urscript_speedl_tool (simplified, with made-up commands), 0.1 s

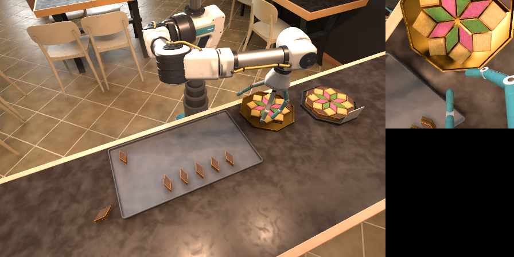R 250 646 595, -12 99 -9, 62 0 -79, 118, tips 0 -138 177, 35 20 200, -16 10 200. Base. Camera 721, -3 77 64, 100 4 0

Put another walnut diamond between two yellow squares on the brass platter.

speedl(in_tool([-0.249, 0.022, 0.032, -0.03, 0.11, -0.14]), a=5)
rq_move(82)
set_thumb([0.000, 0.000, 0.000])
set_index([0.000, 0.000, 0.000])
set_middle([0.000, 0.000, 0.000])
set_base([0.000, 0.000, 0.00])
